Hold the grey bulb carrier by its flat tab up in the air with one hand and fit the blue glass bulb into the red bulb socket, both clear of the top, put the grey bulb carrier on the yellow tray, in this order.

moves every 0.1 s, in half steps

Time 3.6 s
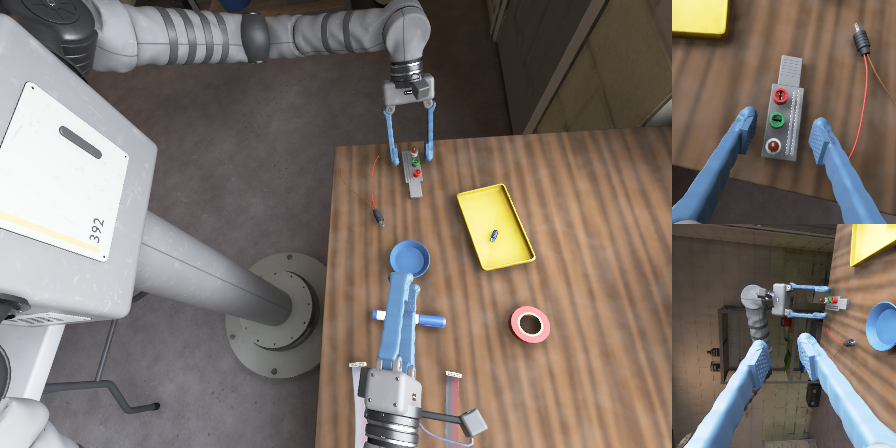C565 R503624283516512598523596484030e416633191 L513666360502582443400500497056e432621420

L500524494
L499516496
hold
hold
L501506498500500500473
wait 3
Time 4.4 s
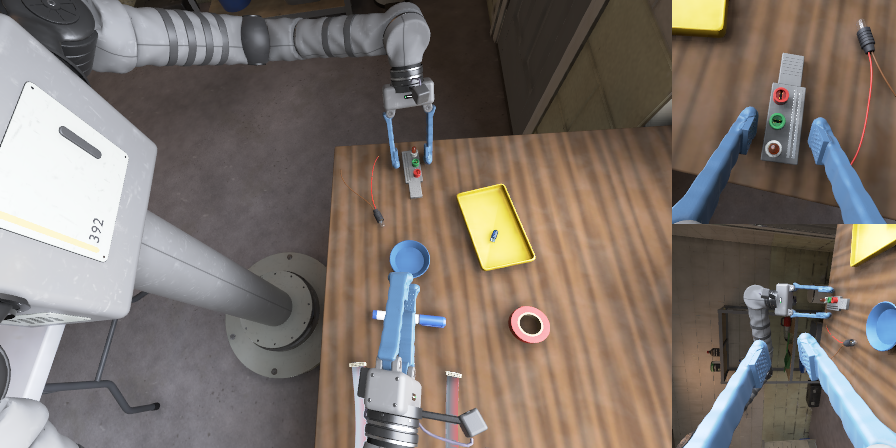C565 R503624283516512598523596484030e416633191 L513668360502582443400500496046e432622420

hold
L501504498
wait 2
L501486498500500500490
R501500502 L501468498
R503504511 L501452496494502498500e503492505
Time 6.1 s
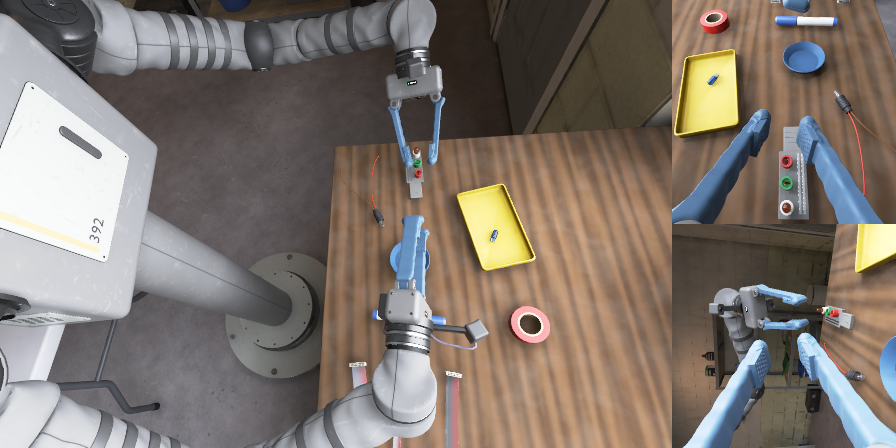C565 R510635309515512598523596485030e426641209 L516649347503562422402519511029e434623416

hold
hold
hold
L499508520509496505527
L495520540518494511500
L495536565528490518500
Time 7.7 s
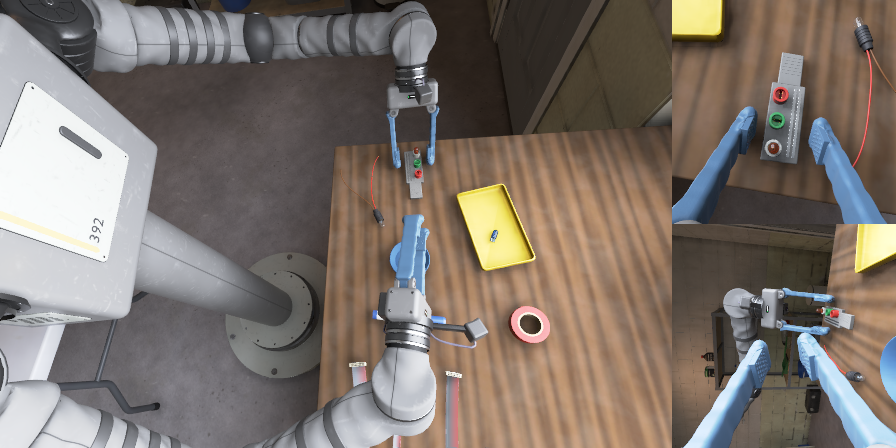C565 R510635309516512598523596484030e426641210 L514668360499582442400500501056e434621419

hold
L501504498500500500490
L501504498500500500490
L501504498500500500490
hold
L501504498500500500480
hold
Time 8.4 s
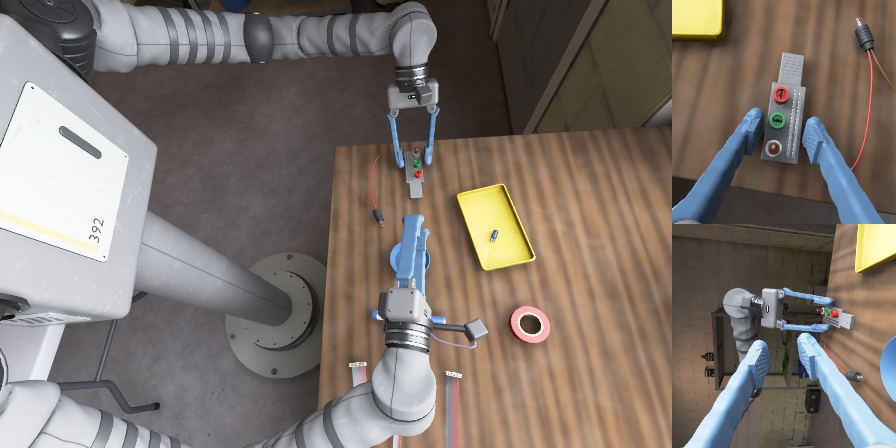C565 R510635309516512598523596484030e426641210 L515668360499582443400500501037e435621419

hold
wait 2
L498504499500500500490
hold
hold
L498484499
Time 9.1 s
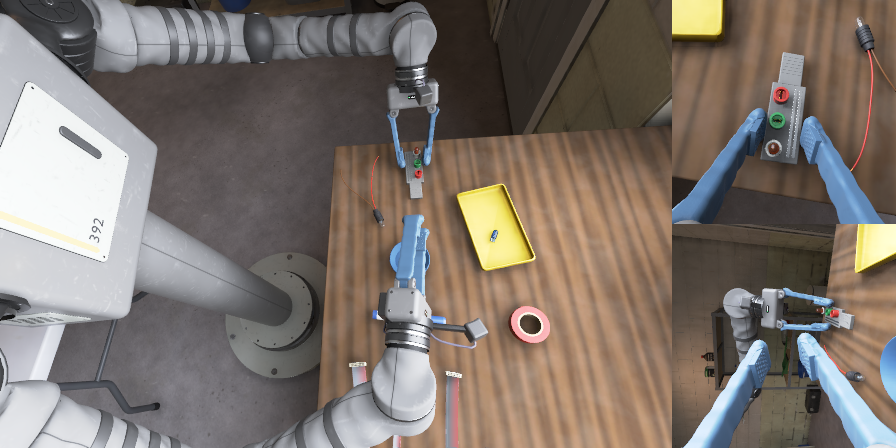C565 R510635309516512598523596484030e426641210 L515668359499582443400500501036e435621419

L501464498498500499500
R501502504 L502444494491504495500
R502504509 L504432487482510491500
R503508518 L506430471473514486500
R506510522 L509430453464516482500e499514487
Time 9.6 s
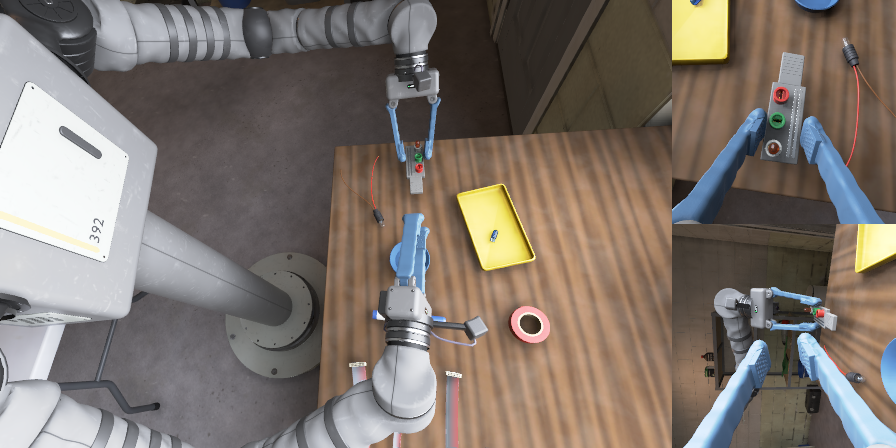C565 R511636310515512598523596484030e426641210 L515659358500578437400504505036e435619421

R507512527 L510432434459518476500e497526474
R509512529 L509438424457518474500
R507512533 L505448422461514475500
R507512535 L500460432468512481500
R509516544 L495472445478506488500
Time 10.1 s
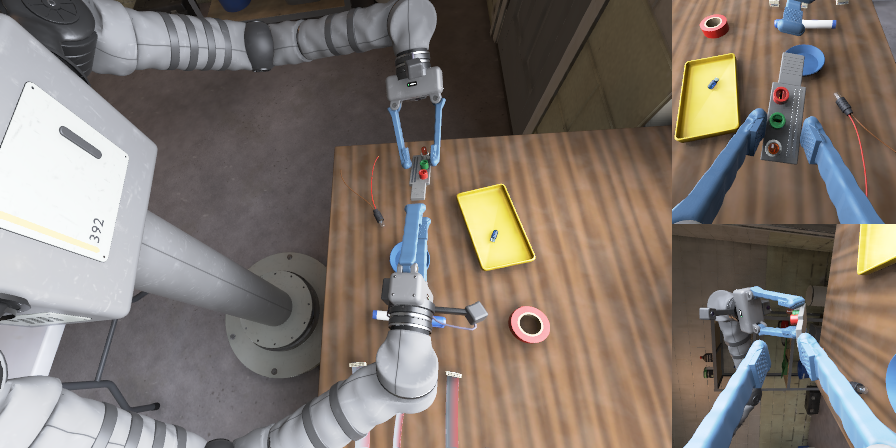C565 R512638316515512598523596484030e428642215 L516648345503560420403521512036e434624415

R511518551 L493480457
R513518551 L493486467
R511516544 L494490476
R507510529
R504506516 L498498491
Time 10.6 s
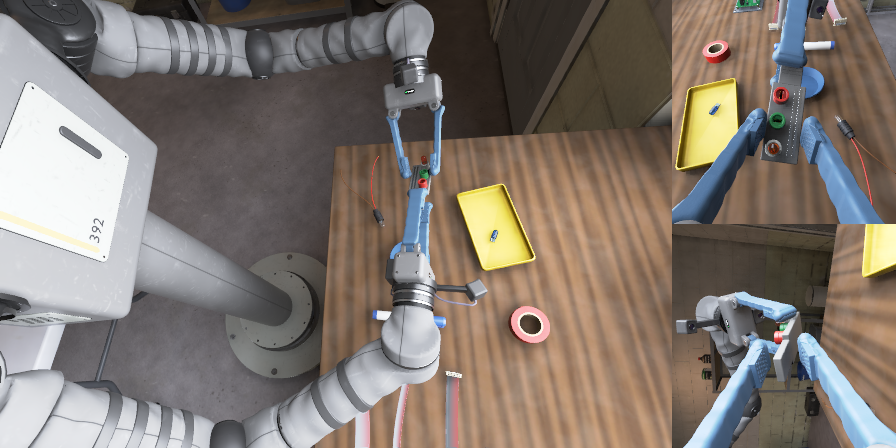C565 R514641325515512598523596485030e431643221 L515645338504556417404525512036e434626413

hold
hold
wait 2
R500500500500500500470
hold
hold
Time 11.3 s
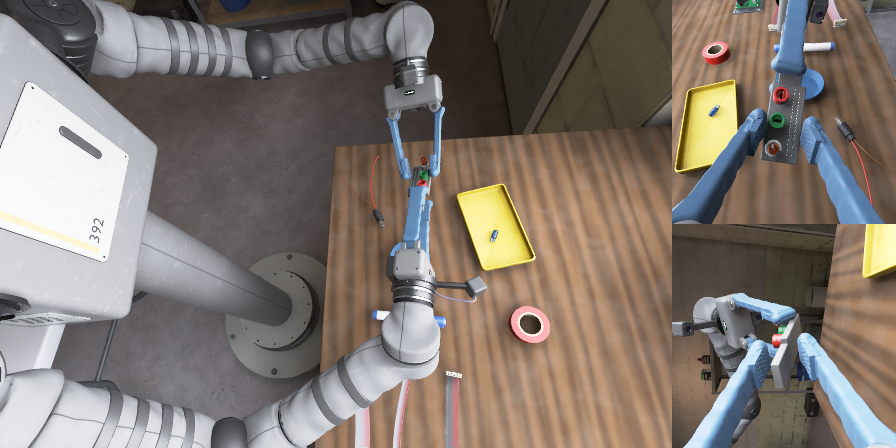C565 R514641325516512598523596484030e431643221 L515645337504556417404525512036e434626413

hold
hold
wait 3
L500500500500500500520
hold
hold
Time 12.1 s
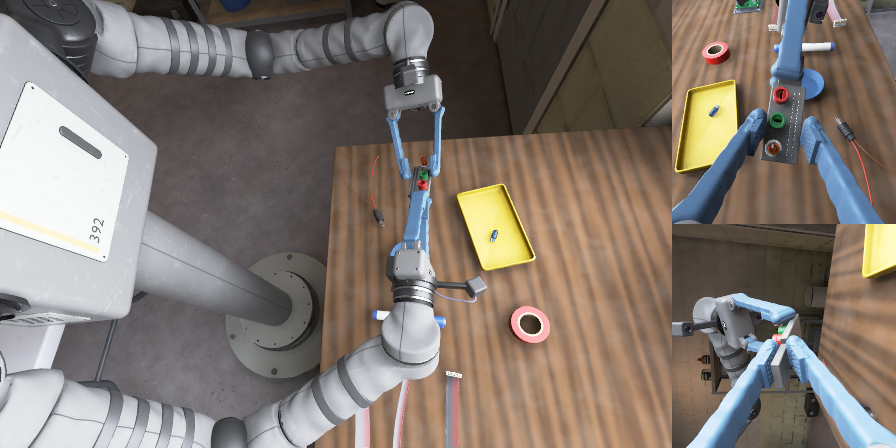C565 R514641325516512598523596484007e431643221 L515645337504556417404525512040e434626413

hold
hold
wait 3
L499486512
L497472526
L494454544502500499500
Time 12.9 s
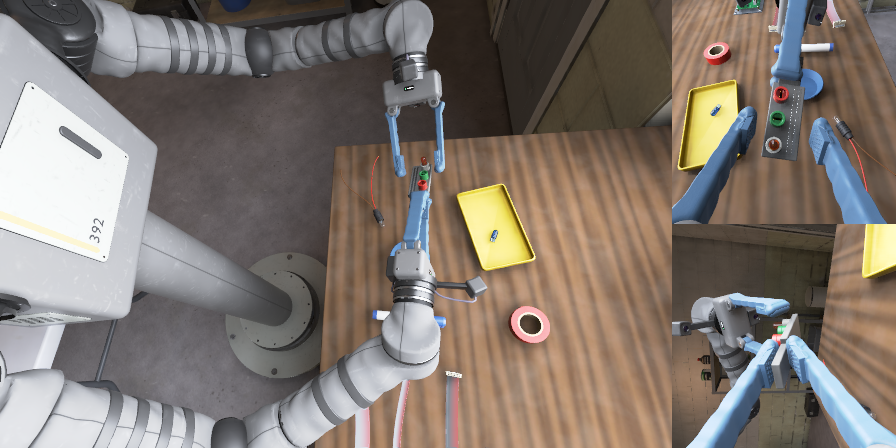C565 R514641325516512598523596484007e431643221 L515643339504556417404525512056e434626414

R498500499499502498500 L494446552505502497500e499472533
R498500499492502490500 L500450546516502494500
R496498501486504484500 L509464529525502492500
R494498500482502476500 L524480503536502489500
R494498500478504473500 L540498482542504489500
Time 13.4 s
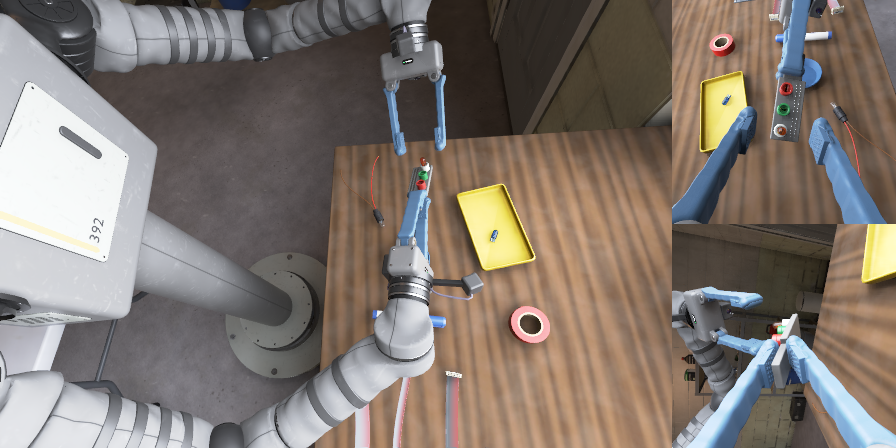C565 R513641326518517597531592478007e431643220 L516635346506566425405527517056e436619419

R494498500476502473500 L557510460547504488500
R494498500476502473500 L570524442549506489500
R491496502476502473500 L580536429549506489500
R494496500474500472500 L585544418549506489500e589448394
R491496502476498473500 L587554412547506488500
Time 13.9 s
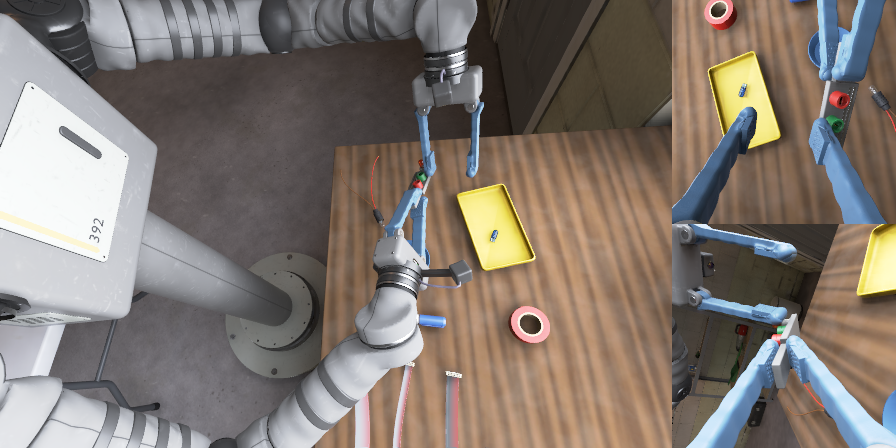C565 R512641326524529593547580463007e432640215 L530641334508586449408526529056e452608408

R494498500474500472500 L585558409547506488500
R492498500474500474500 L582564413547506488500e574432361
R494496500474498474500 L577568415549506489500e564422350
R494498500475498477500 L569570430548506490500e551428346
R494498498475496477500 L557566443546506492500e533438341
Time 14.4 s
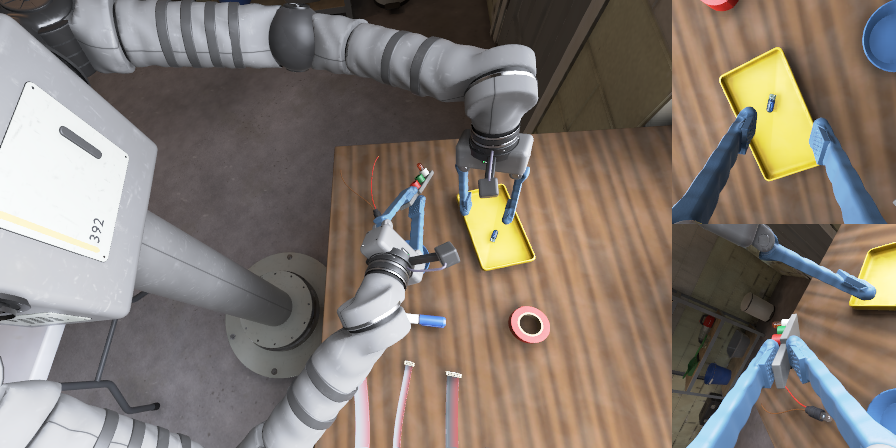C565 R511641326529539587559564451007e435637211 L545654318510597477411519541056e467595380

R494498500477496479500 L541560464541506493500e517452355
R494498498480496482500 L529550477537506494500e505466377
R496498499487498488500 L515534490526504495500
hold
R498500499497500497500
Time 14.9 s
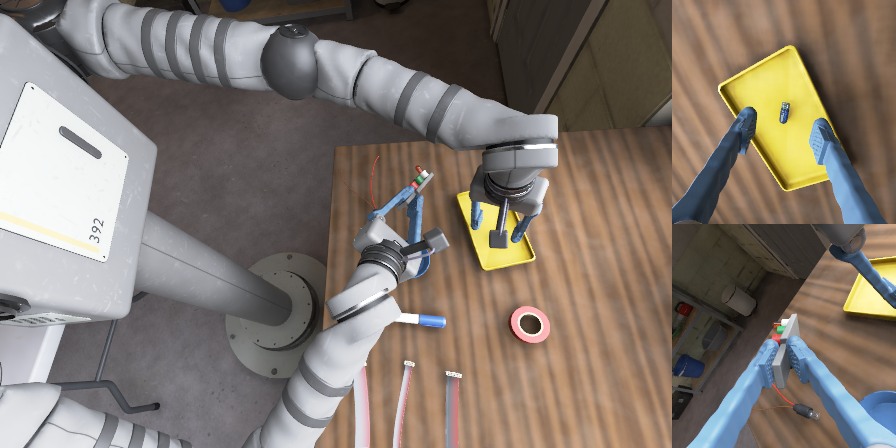C565 R510640326532545583566552446007e437634210 L550661314513599495413513547056e469588358

L502502499
R500500500
hold
hold
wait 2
L500510500500500500460
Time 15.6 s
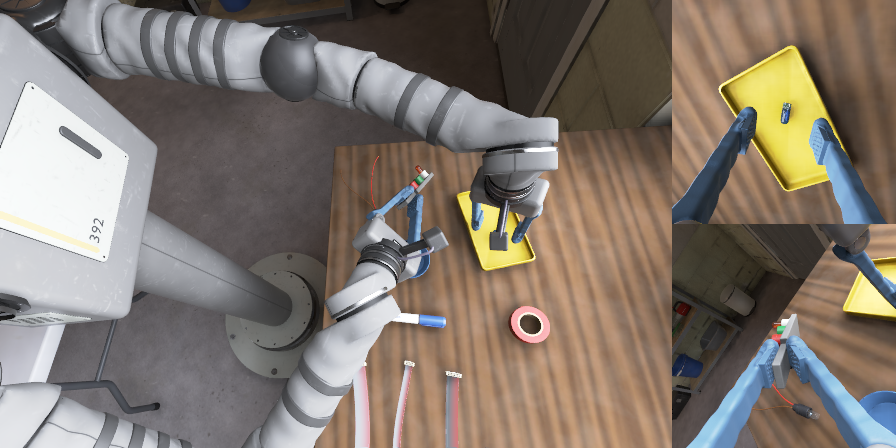C565 R510640326532545583566552446007e437634210 L550661314513599496413513547056e469588357

L502520501500498500460
L502528499500498500460
L502528499500498500460
L502526499500500500478
L502522499
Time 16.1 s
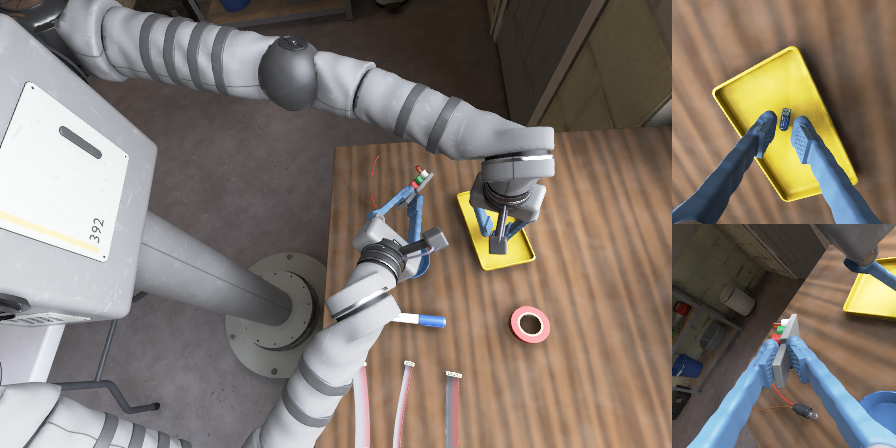C565 R510640326532545583566552446007e438634210 L550666314513599496412513546016e468589354

L502520501
L501514498500498500500
L500510500498486499500
L501504498496474501500
L500502500496462501500
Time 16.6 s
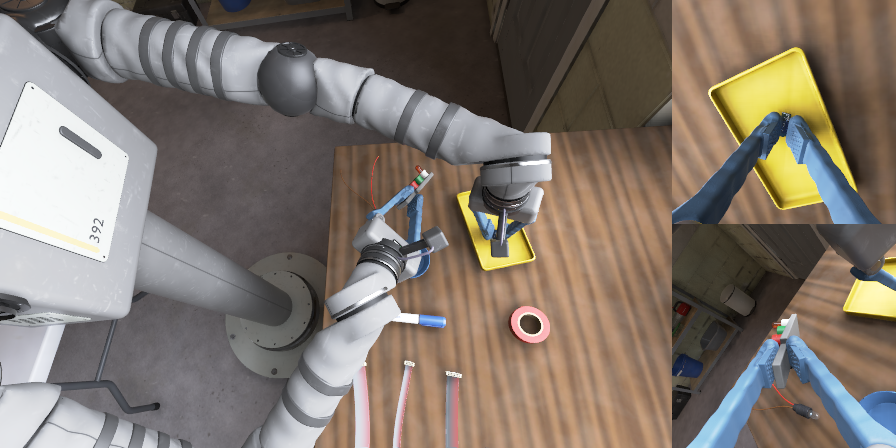C565 R510640326532545583566552446007e438634210 L550668314513599496409514539006e467590352

L500502500493454502500
L500502500493448502500
L500500500493446502500
L499500502493446502500
L500500500493446502500
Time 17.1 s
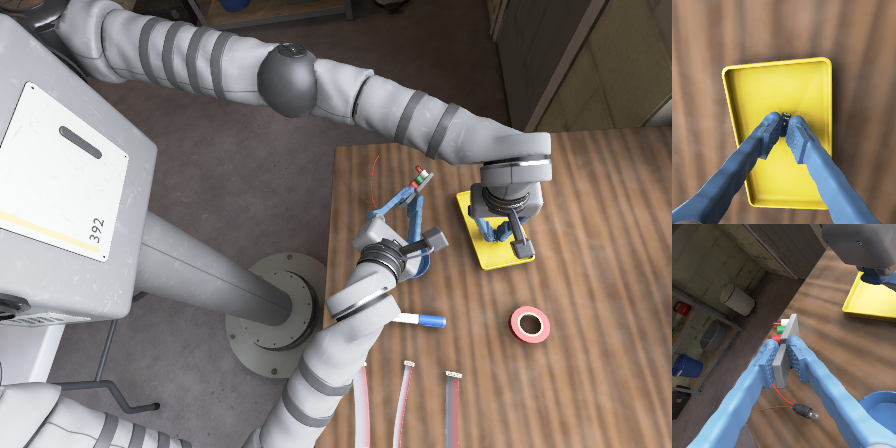C565 R510640326532545583566552446007e437634210 L550668314513599496401513506006e467590352

L500500500493446502500
L500500500493446502500
L500500500493448502500
L500502500493448502500
L500502500493450502500
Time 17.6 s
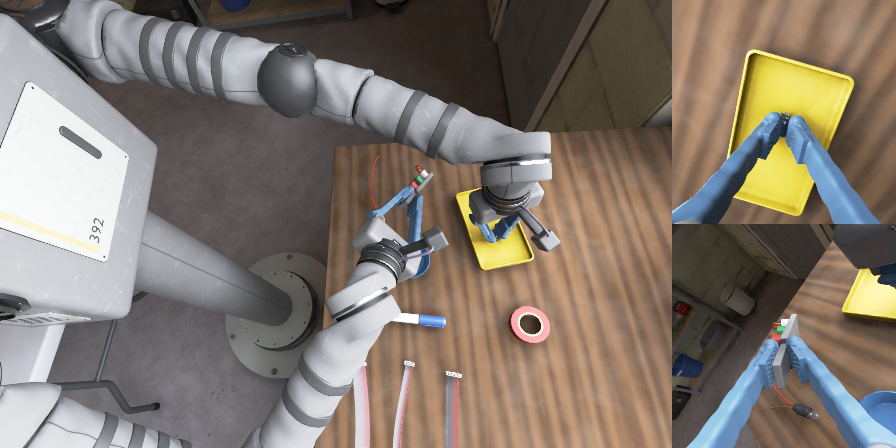C565 R510640326532545583566552446007e437634210 L550668314513599496405511471006e467591352

L500500500493454502500e503494505
L500500500496468501500
L500498500
hold
hold
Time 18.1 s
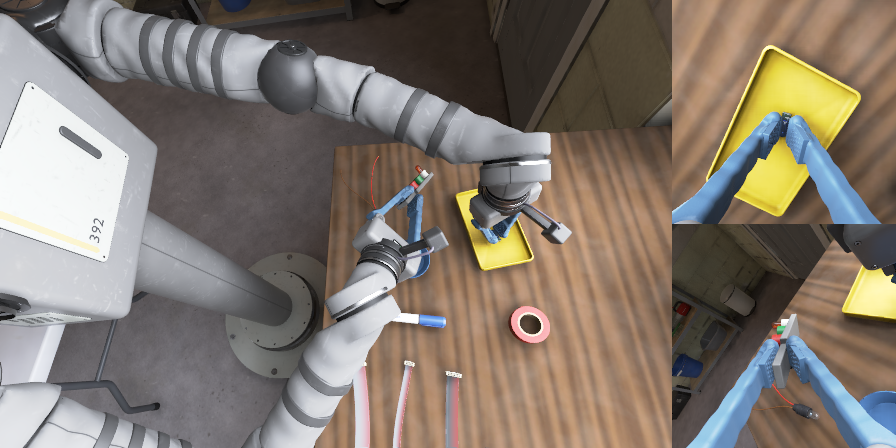C565 R510640326532545583566552446007e437634210 L550668314513599496412510455006e468590353

hold
hold
hold
L500494500500500500522
L500490500498500499500
L500482500490502497500
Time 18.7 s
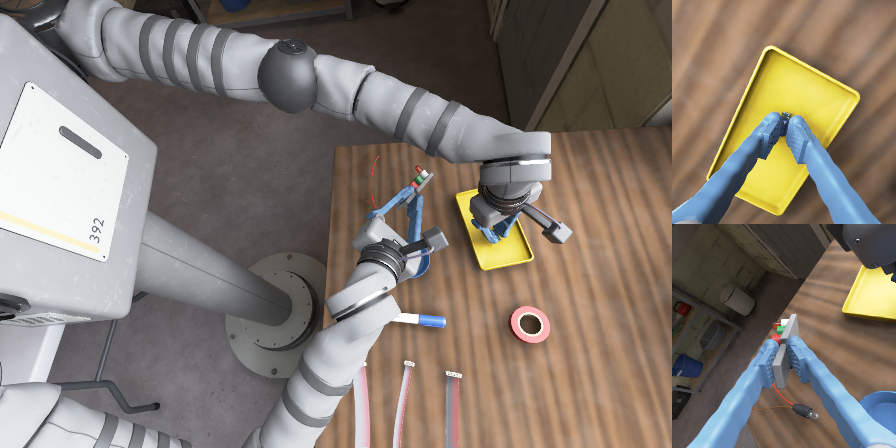C565 R510640326532545583566552446007e437634210 L550667314513599496412510454006e468590353

L500476500482506497500
L500476500474508495500
L500476500471508494500
L502484501476506496500
L500490500
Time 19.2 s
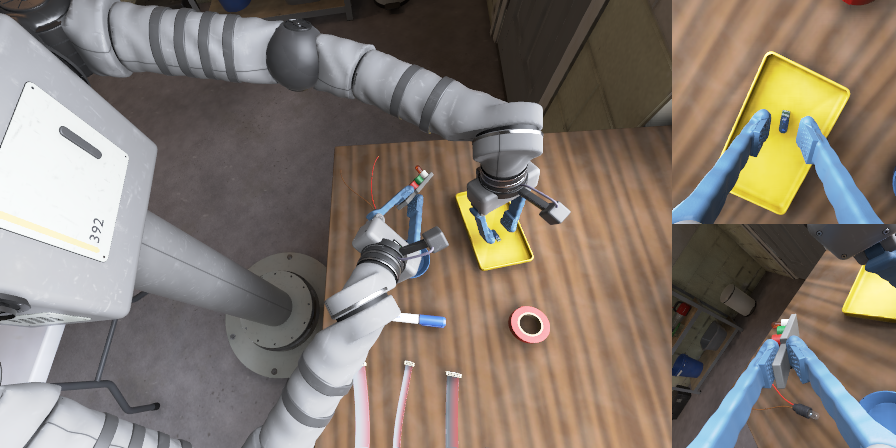C565 R510640326532545583566552446007e437634210 L550663314516597482410507457028e468593368

hold
hold
hold
hold
L499502502487502496485
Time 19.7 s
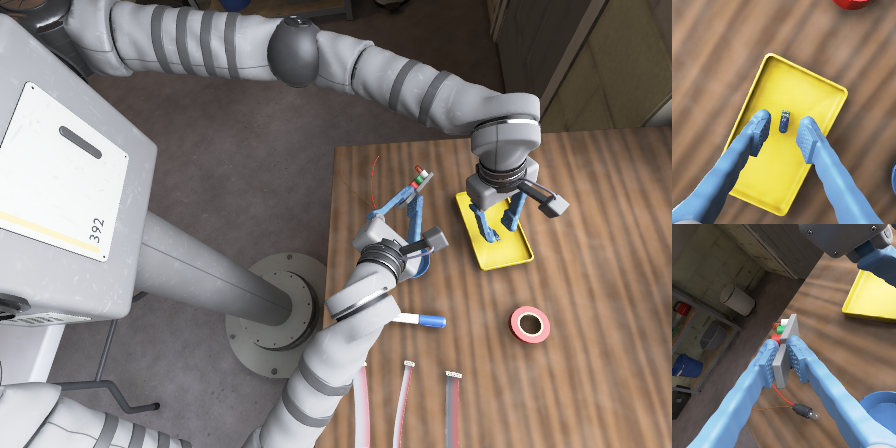C565 R510640326532545583566552446007e437634210 L550663314516596478410506457028e468593370

L499504504475502493500
L498506506461502489500
L498506506456502488500
L499508504458502488500
L501510502463502490500
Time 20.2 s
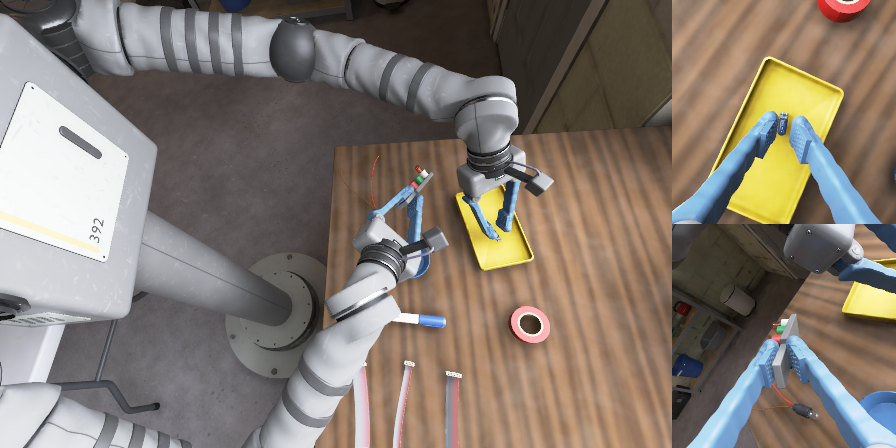C565 R510640326532545583566552446007e437634210 L550664314521589459409502458013e464602382

L502516499
L504520495487502496500
L502516494
L501512496
hold
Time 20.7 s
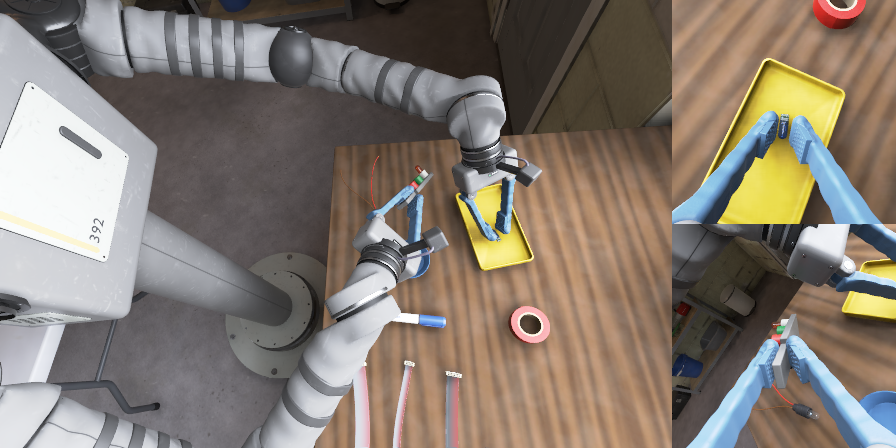C565 R510640326532545583566552446007e437634210 L550667314523583449409500459013e461607384

hold
L500500500
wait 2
L500504500
L501508498
hold
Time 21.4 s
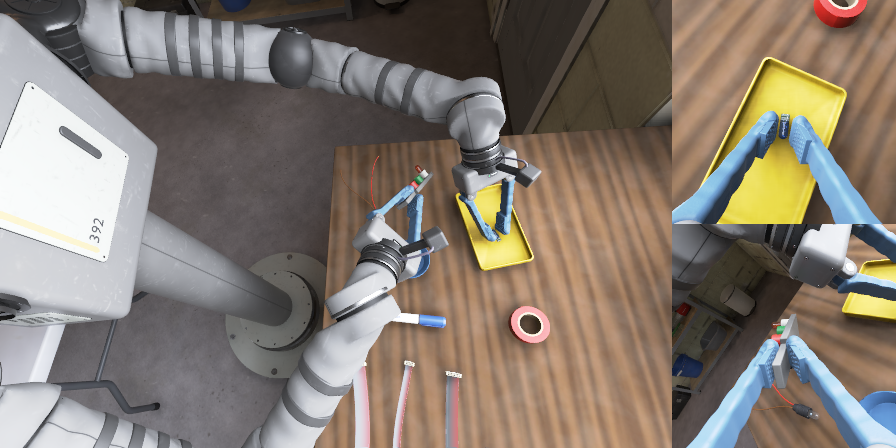C565 R510640326532545583566552446007e438634210 L551668314523583449409500459013e461608384

hold
hold
L500500500
L500496500
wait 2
L501502498
L501506498
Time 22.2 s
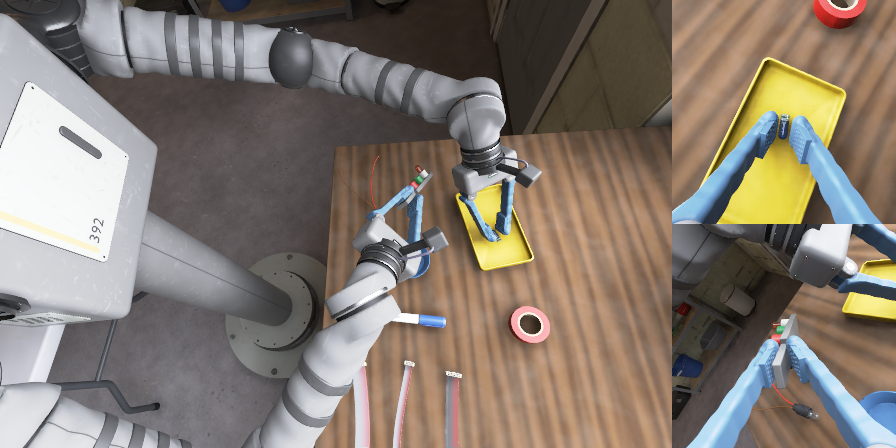C565 R510640326532545583566552446007e437634210 L551667313523583449409500459013e461607384

hold
hold
hold
L500502500500500500495
hold
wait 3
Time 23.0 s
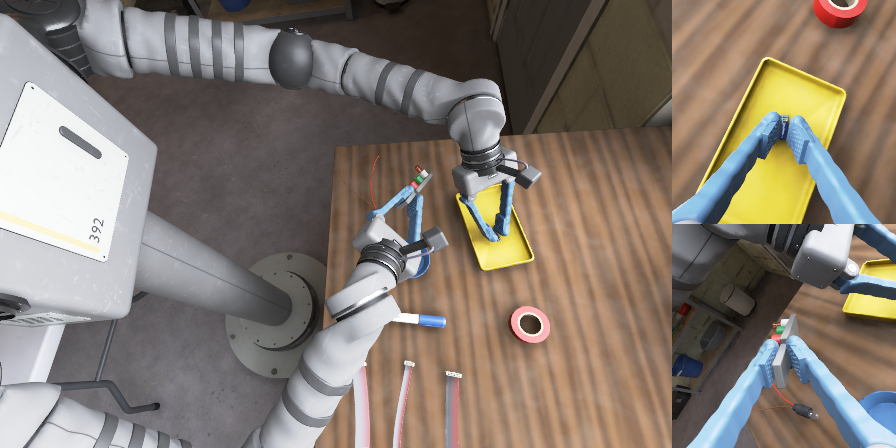C565 R510640326532545583566552446007e437634210 L551668313523583449409500459008e461608384

hold
hold
hold
L500502500500500500497
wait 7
L500490500
L499478502499498502500
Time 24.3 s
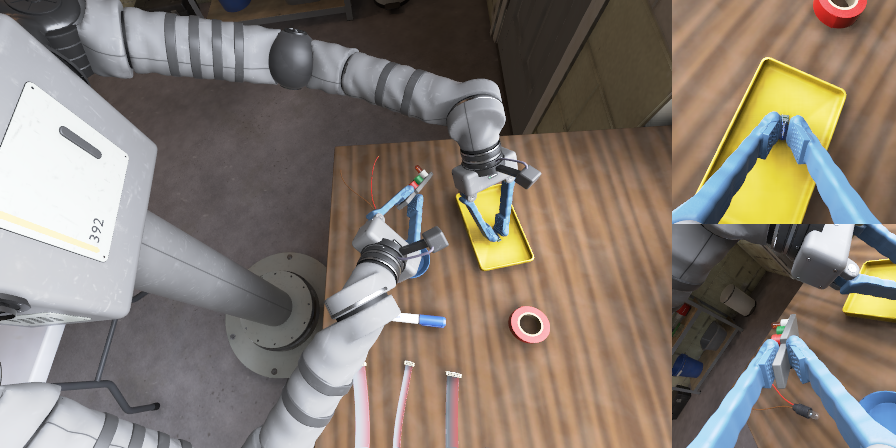C565 R510640326532545583566552446007e437634210 L551668313523583449409500459007e461608384

L497458503500496506500
L490444508501494513500
L465430521502490521500
L439420539504484530500
L414418555506482533500e489472586
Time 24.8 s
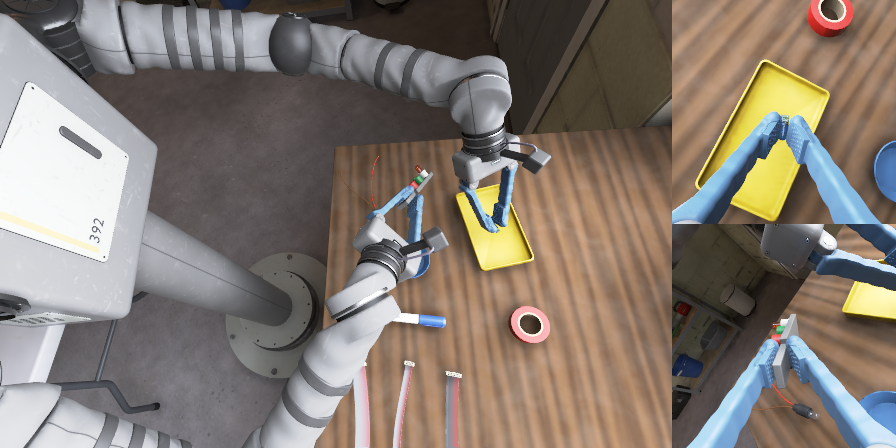C565 R510640326532545583566552446007e437634210 L547657316519585451411493454007e462603389

L397420565505482535500
L387426571506484533500
L382432575506484533500
L377436576506484531500
L375440576508482531500
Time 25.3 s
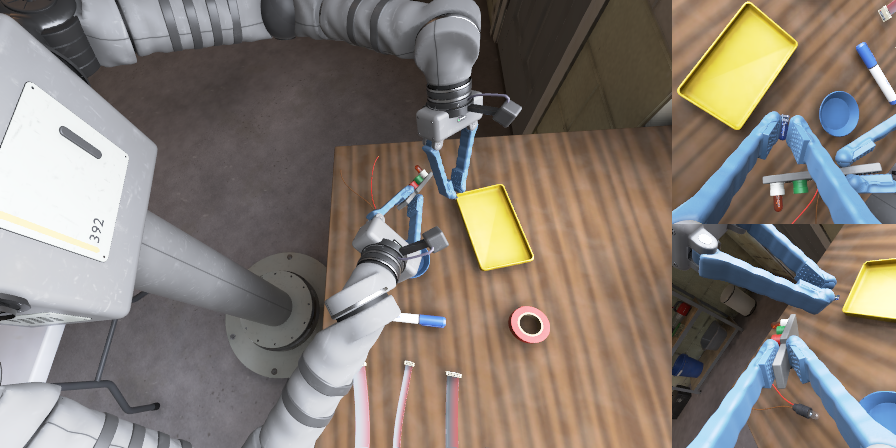C565 R510640326532545583566552446007e437634210 L526643329507589455421478443007e457598408

L374444573509480534500
L378450568510478538500
L401466550514478541500
L430482526514478539500
L471502498512484530500e518490478
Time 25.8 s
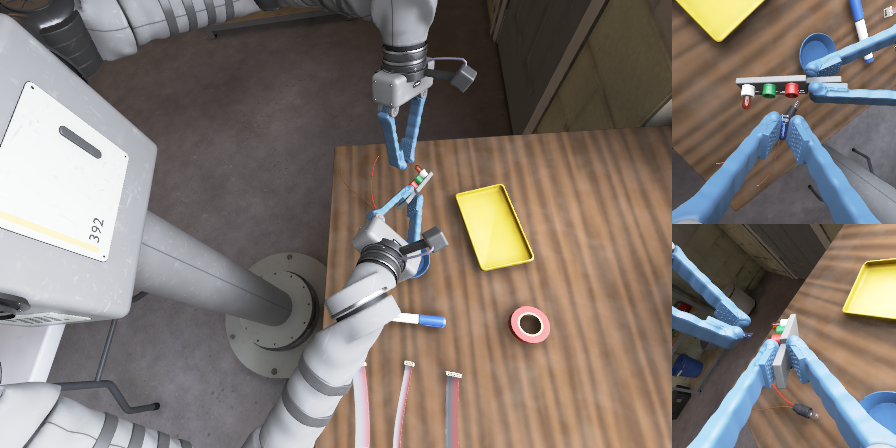C565 R510640326532545583566552446007e437634210 L505635340493592462436466431007e451593421

L502514478509490521500
L519520470
L523518471
L516512480
hold
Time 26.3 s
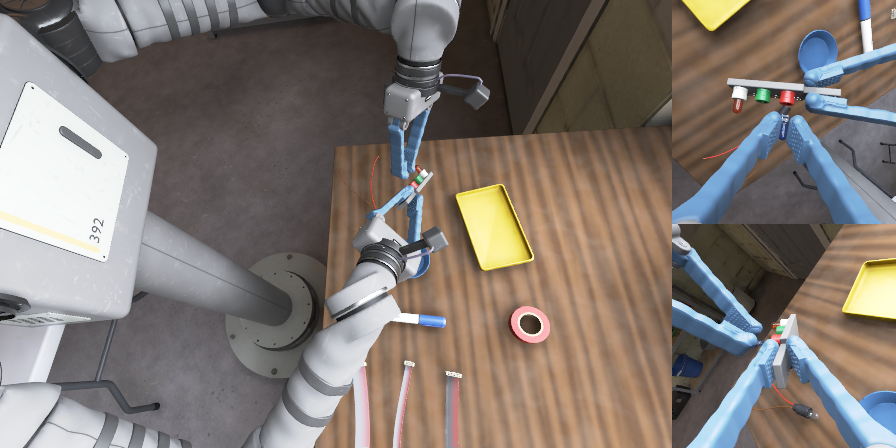C565 R510640326532545583566552446007e437634210 L507637336485592465443463427007e455592414

hold
hold
hold
L503502497
L505504495
L506504493
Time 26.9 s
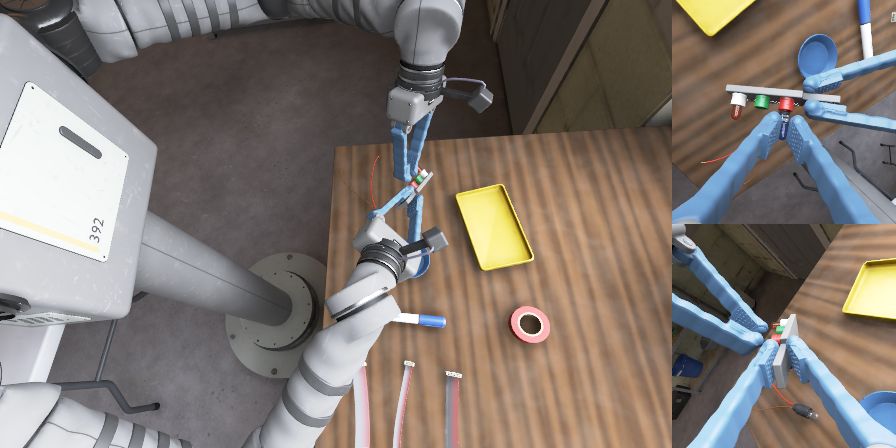C565 R510640326532545583566552446007e438634210 L508638335486592465443463427007e456593413

L506504493
L506504493
L506504493
hold
hold
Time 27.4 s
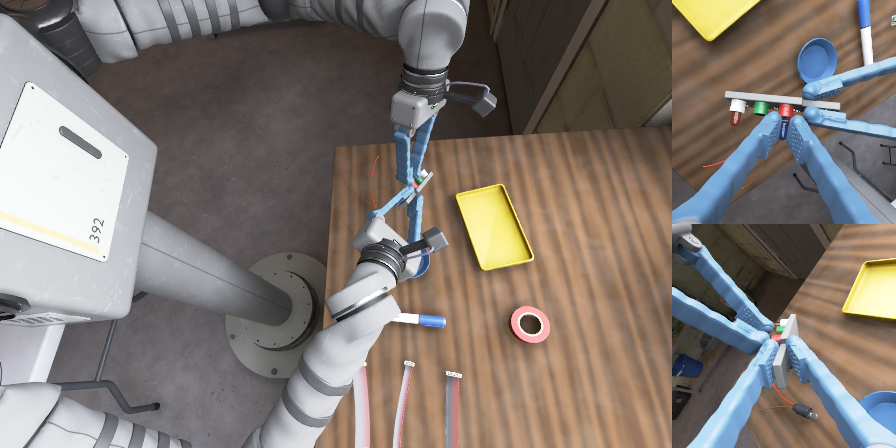C565 R510640326532545583566552446007e437634210 L509639333486592465443463427007e457593411

hold
L501500498
R498498501 L501502496
R497498503502498501500
R496498505 L503504497
R496496507 L503504497
R493496509502496501500 L504504495
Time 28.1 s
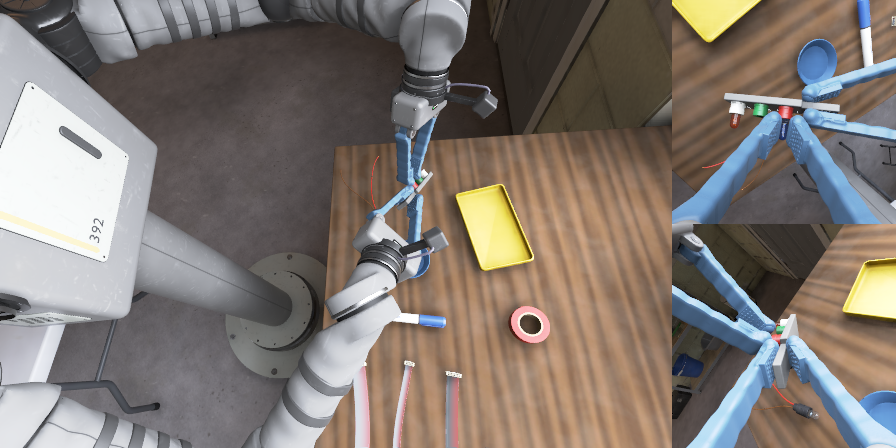C565 R510640326532545583566552446007e437634210 L509639333486592465443463427007e457593411

R493494509504494501500 L504504495499502498500
R491494510508490500500 L504506493
R491494510512488501500
R490492512514486502500 L504506493
R490492512514486502500 L505506491
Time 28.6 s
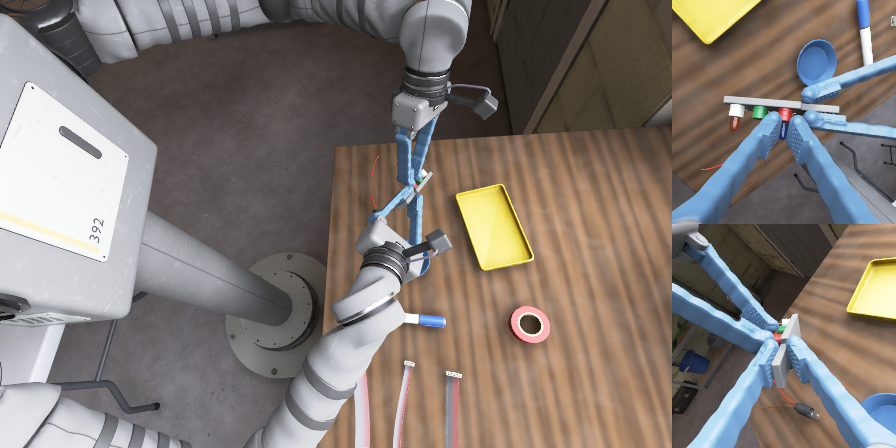C565 R510640326529543586568554450007e437634210 L509639333486592465442463427007e457593411

R490492512512488501500 L507508491
R488490513510490501500 L507508489
R490492514508492500500 L507510489
hold
hold
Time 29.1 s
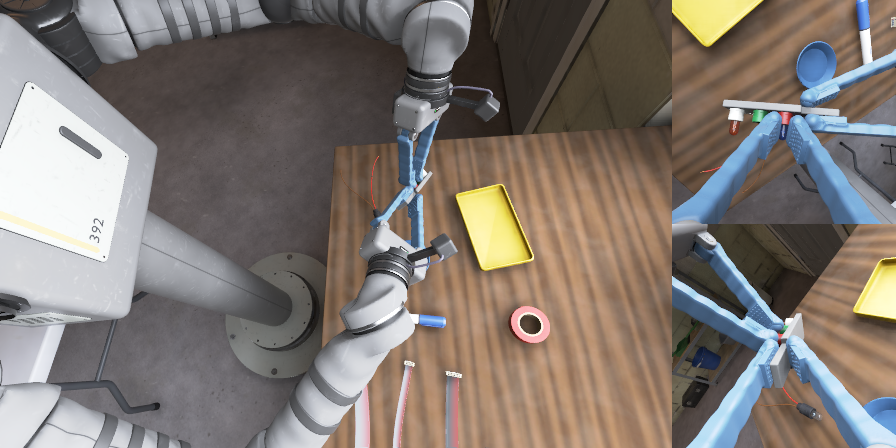C565 R510640326525539588569557455007e437634209 L510640332486592464442463427007e458593410

hold
R488490515
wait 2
R493494511504496501500 L502504494501498498500
R496496505502498501500 L501502498
R499498504
R500500500500500500500 L500500500500498500500
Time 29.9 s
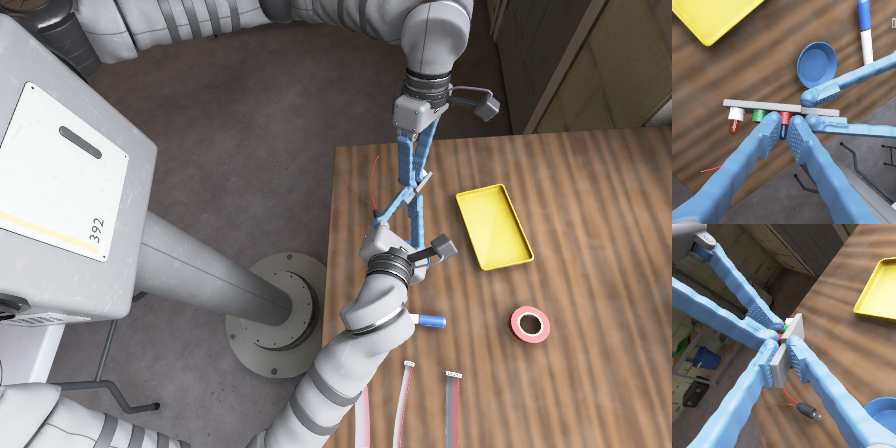C565 R509640326525539589569557455007e437634209 L510640332486593465443464427007e458593410

R502502499 L499500502
R502502499498502499500
hold
hold
L499498502
